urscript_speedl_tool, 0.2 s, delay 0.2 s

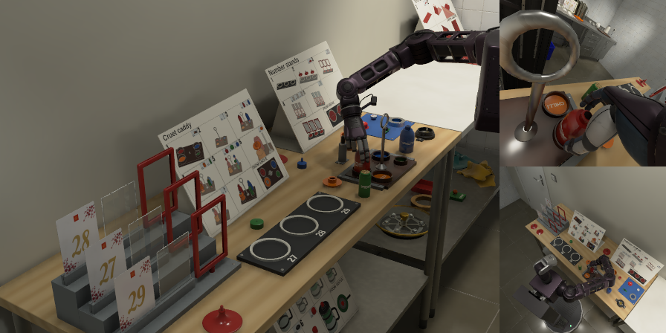R 323 851 1866, 17 99 0, 1 -1 -100, 60, tips 13 3 105, 20 76 105, 5 76 105, -9 34 52, -18 34 47. Base. Camera 926, -1 43 90, 100 2 0

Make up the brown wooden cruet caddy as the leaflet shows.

speedl(in_tool([0.009, 0.001, -0.072, 0.00, 0.00, 0.00]), a=5)
rq_move(63)
set_thumb([0.000, 0.000, 0.000])
set_index([0.000, 0.000, 0.000])
set_middle([0.000, 0.000, 0.000])
set_ring([0.000, 0.000, 0.000])
set_little([0.005, -0.001, 0.003])
set_base([0.000, 0.000, 0.00])
